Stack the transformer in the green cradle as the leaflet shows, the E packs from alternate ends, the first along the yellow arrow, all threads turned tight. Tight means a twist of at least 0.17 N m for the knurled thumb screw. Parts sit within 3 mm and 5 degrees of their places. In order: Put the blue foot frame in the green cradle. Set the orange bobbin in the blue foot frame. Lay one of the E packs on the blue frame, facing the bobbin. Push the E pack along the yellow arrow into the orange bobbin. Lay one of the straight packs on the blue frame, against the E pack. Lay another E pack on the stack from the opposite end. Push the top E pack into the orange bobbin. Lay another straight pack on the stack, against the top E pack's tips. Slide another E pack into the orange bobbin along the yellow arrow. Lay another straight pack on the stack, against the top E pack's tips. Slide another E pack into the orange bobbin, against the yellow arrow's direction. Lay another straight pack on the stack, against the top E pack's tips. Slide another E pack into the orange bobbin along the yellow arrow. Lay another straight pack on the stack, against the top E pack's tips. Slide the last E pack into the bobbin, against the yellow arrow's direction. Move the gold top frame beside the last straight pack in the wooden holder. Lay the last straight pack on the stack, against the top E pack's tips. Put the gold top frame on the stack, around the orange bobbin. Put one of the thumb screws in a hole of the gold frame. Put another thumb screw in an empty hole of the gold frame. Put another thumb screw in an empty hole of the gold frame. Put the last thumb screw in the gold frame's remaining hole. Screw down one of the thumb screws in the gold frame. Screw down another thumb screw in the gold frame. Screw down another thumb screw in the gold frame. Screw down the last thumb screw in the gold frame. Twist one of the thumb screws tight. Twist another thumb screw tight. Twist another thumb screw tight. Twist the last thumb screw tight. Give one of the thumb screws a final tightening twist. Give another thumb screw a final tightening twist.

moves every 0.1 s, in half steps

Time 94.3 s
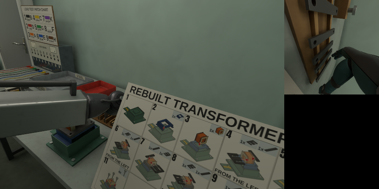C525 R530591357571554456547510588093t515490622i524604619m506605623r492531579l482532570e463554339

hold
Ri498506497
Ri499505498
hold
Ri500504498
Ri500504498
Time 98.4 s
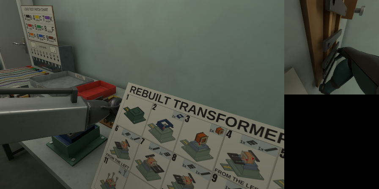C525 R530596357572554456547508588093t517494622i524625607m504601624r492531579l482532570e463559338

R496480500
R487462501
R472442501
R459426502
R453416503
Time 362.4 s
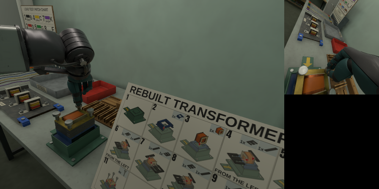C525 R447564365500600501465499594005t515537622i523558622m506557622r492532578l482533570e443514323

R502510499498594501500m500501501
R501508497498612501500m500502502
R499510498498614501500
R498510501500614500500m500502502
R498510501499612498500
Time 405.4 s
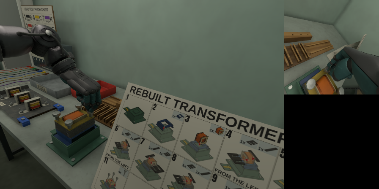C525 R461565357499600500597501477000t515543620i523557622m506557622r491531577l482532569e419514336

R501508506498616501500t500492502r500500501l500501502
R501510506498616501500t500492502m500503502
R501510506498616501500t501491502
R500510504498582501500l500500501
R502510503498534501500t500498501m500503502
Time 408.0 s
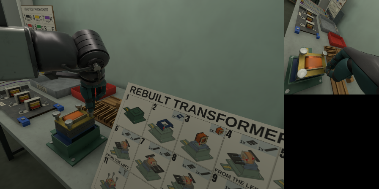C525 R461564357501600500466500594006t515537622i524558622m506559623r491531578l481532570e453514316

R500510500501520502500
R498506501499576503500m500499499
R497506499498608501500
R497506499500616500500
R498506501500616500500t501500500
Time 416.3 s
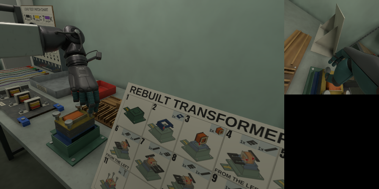C525 R461564357499600500559500419030t515525622i524570623m506570623r491532578l482532570e428513356

hold
hold
R499496498500484500500t500503500i500497500m500497500
R496492498500466500500t500507500i500494500m500494500
R488490496500442500500t500510500i500491499m500491500
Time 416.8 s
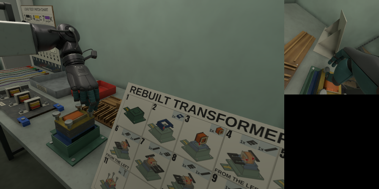C525 R460563357499600500573500432022t515529622i524566623m506566623r491532578l482532570e425513354

R481492493500418500500t500505500m500495500
R475494490502404499500t501509497i499495499m500496498r500499498l500500499
R471498487502400499500t500499500i500502501m500499500r500500499l500500501
R471500487500398500500t500502501i500500501m500496501
R469502488501398502500i500499500m500498501
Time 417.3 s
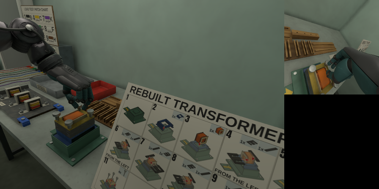C525 R453562354499600498598501518012t515535622i524562623m506560623r491532578l482532570e412511329

R469502488503398501500t500503500i500496499m500497500
R471502487503398501500t501508497i499496499m500496498l501500500
R471500487503398501500t502520491i499491498m500490496r500499496l501500497
R471500487503398501500t500500501i500502501m500500501r500499500l500500501
R472502489501398502500i501502501
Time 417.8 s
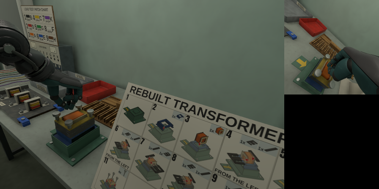C525 R444562351501600499541501591000t516544620i523558622m506555622r491531577l482532569e417512307

R470502490501398502500i501502501m500504502r500500501l500501502
R471502492502400503500
R476500491502408503500t500498500i500499500
R481500493502432503500
R488500496499456503500
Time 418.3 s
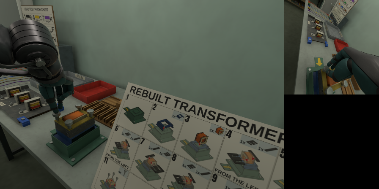C525 R437562348501600501464500593006t515537622i524558622m506558623r491531578l482532570e431512306

R494502499499478503500
hold
hold
hold
R501510502
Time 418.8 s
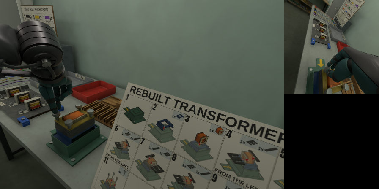C525 R437562348500600501458499591006t515537622i524558622m506558623r491531578l482532570e433512307

R500520500500508500500
R500516500498548501500
R502510499497592499500
R501510497497612499500
R499510498500614500500m500502501
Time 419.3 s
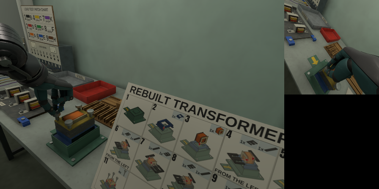C525 R437564348500600500526500597006t515537622i524558622m506558622r491531578l482533570e418513303

R499510498500610500500
R498510501498608501500m500501502
R499510503497608499500
R499510503497608499500
R499510503498612501500
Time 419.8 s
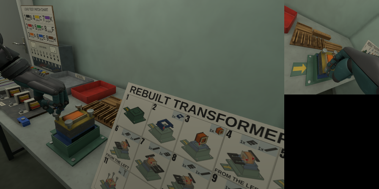C525 R436564348499600500596501527006t515537622i524558622m506557622r491531578l482533570e398513314

R501512502498616501500m501502502
R502512503498616501500
R500510504498616501500
R500510504498616501500m500504503
R500510504498614501500m500504502
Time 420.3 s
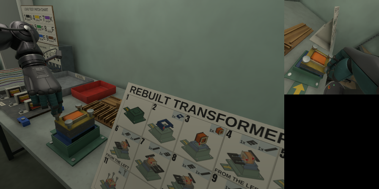C525 R436564348500600500567500426005t515537622i524558622m507556622r491531578l482533570e401513342

R502506503498580501500m500505502
R502500503499532503500m500505502
R501498502501472502500m500505502
R500498500501420502500
R501498497500392500500
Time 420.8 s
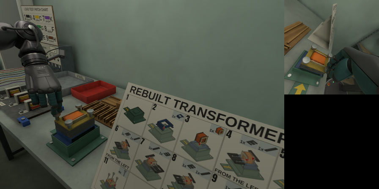C525 R436563349498600499578501437007t515537622i524558622m506561624r491531578l482533570e403513344

R501500497502384499500m500502501
R501500497502384499500m500498499
R501500497502384499500m500497498
R502500499502386499500
R503498498503388501500m500498499
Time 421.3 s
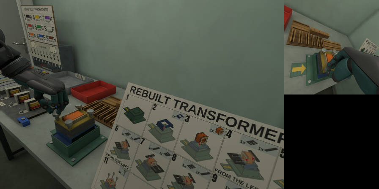C525 R436564348499600498591502541007t515537622i524558622m507560623r491531578l482533570e397513316

R502498499503390501500
R503498498504392500500m500497499
R504500500504390500500
R506500501503386501500
R506498501503384501500
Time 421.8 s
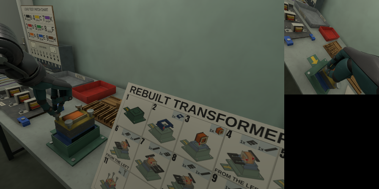C525 R436563348501600499509501600006t515537622i524558622m506557622r491531578l482533570e416513303

R506498501501384502500m500501500
R504502502502410503500
R503508501502458503500
R500510500501516502500
R500510500498572501500
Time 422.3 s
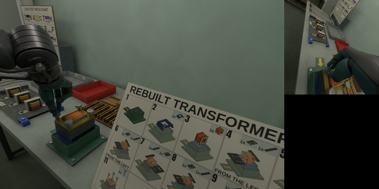C525 R437564348500600501473499596006t515537622i524558622m506557621r491531578l482533570e430514306

R502510499498604501500m500501502
R501510497498614501500
R499510498498614501500
R498510501498610501500m500501502
R498510501500608500500
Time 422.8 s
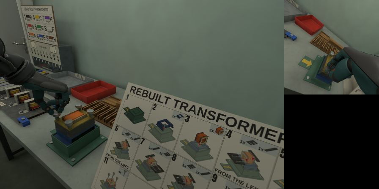C525 R436564348500600500563501578006t515537622i524558622m506558622r491531578l482533570e406513305

R499512503500608500500
R499512503498610501500
R499512503498614501500m500502502
R502512503498616501500
R502510503498616501500m500503502
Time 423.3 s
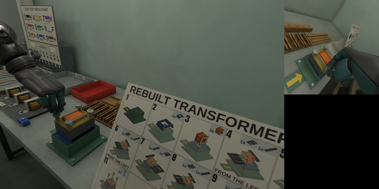C525 R436564348500600500596500473005t515537622i524558622m506556622r491531578l482533570e396514327

R502510503498618501500
R502510503499618503500m500505503
R502510503499602503500
R502510503498556501500m500506503
R502510503500518500500
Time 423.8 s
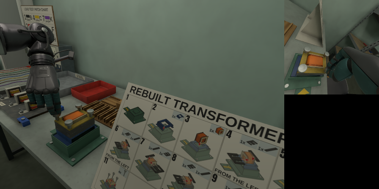C525 R436564349500600500547500412005t515537622i524558622m506556622r491531578l482533570e408514349

Rm500507503
hold
R499508503m501508503
R499502503
R501498502501486502500m501508503
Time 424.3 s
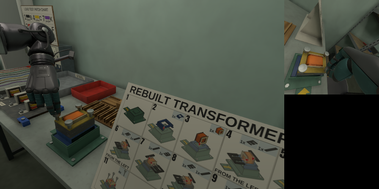C525 R436564349499600500548500412006t515537622i524558622m506558623r491531578l482533570e408513350

R503498501500442500500
R502500499500402500500m500506501
R499498498502388499500m500497498
R501498497502386499500m499495498
R501500497502384499500m500494498
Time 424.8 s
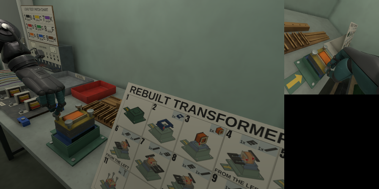C525 R436564349498600499599501487007t515537622i524558622m506560624r491531578l482533570e397513330

R501500497502384499500
R502498496502388499500
R502500499503390501500
R504500500504390500500
R506498499504390500500
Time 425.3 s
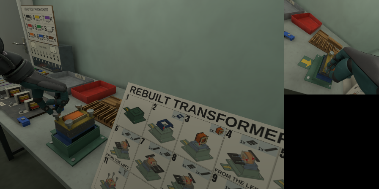C525 R436564348500600498559501581006t515537622i524558622m507557623r491531578l482533570e404513306

R506498499503388501500
R506498501501386502500
R504498502502384503500
R504500502502392503500
R506506501504434502500
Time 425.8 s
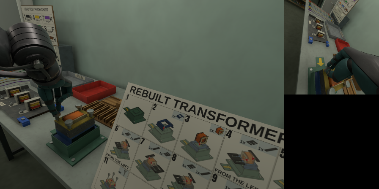C525 R437564348501600500462500593006t515537622i524558622m507558623r491531578l482533570e430513306

R503512501501486502500
R500510500498546501500
R500510500498592501500m500501501
R499510498498612501500m499502501
R499510498498616501500m499502502
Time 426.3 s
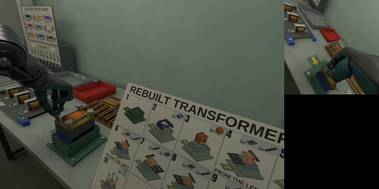C525 R436564348500600500526500597006t515537622i524558622m506557622r491531578l482533570e418514303

R500510500500612500500m500502502
R500510500500606500500
R500510500500606500500m500503502
R499510503498610501500m500503502
R500510504498614501500
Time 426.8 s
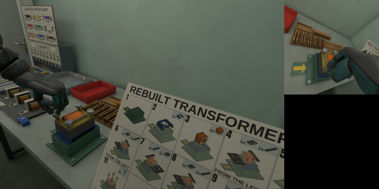C525 R436564348499600500596501527005t515537622i524558622m506557622r491531578l482533570e398514314

R502510503500616500500m500504503
R502510503500616500500
R502510503498616501500
R502510503499616503500m501506503
R504510502499616503500m501507503
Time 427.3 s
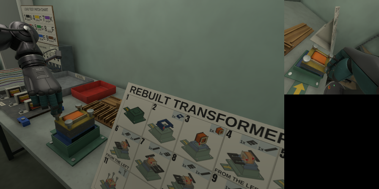C525 R436564349499600501568501426005t515537622i524558622m506555622r491531578l482533570e401514341

R502504503498582501500
R502498503m500508504
R503496501500474500500m500507503
R502498499501420502500
R499500498501392502500m500499499
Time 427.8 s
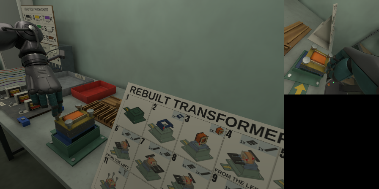C525 R436564349498600500578501437009t515537622i524558622m507563625r491531578l482533570e403513344

R501500497502386499500m500496498
R501500497502384499500m500495498
R501498497502384499500
R502498499503386498500
R502498499504388500500m500498499
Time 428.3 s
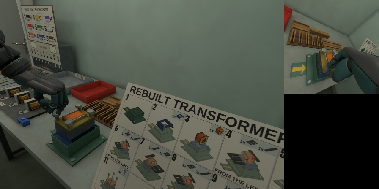C525 R436564348499600498591502541007t515537622i524558622m506559624r491531578l482533570e398513316

R502500499504390500500
R504500500504392500500
R507498500503390501500
R506498501503388501500
R506498501503386501500
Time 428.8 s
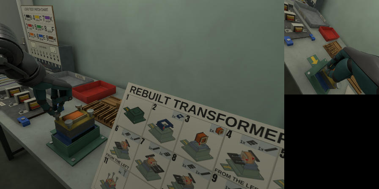C525 R436564348501600499509501600006t515537622i524558622m506557623r491531578l482533570e416513303

R506500501501384502500m500501500
R506498501502410503500
R504498502502456503500
hold
hold
